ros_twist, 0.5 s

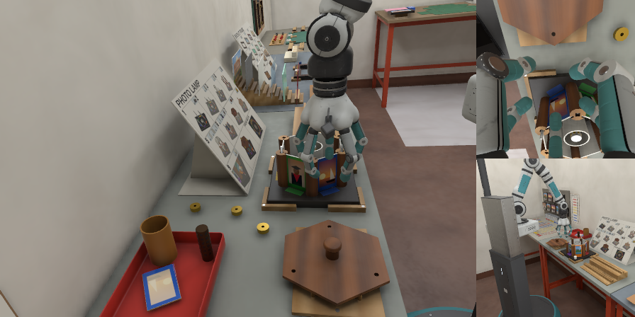R 375 -179 143, 0 0 -100, 21 -98 0, 74, tips 0 -52 147, 39 -12 147, 25 34 147, -24 33 147, -40 -13 147. Base. Camera 608 387 502, -8 -87 -48, -98 15 -12

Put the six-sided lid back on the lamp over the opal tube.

twist: {linear: {x: 0.018, y: 0.052, z: -0.007}, angular: {x: 0.00, y: 0.00, z: 0.00}}
gripper: {position: 0.047}
thumb: {thumb_x: 0.000, thumb_y: 0.027, thumb_z: -0.002}
index: {index_x: -0.008, index_y: 0.002, index_z: -0.002}
middle: {middle_x: -0.006, middle_y: -0.010, middle_z: -0.002}
ring: {ring_x: 0.006, ring_y: -0.008, ring_z: -0.002}
little: {little_x: 0.012, little_y: 0.002, little_z: -0.002}
cmd_vel: {linear: {x: 0.000, y: 0.000}, angular: {z: 0.000}}
